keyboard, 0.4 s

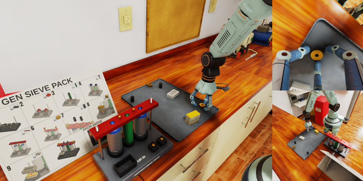R 327 551 691, 0 100 0, -73 0 -68, 44, tips 0 -30 147, 26 15 147, -26 15 147. Base. Camera 570, -1 55 83, 100 2 0

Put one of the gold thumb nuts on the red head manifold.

> x10 thumb 0 5 0 index -5 -2 0 middle 5 -3 0
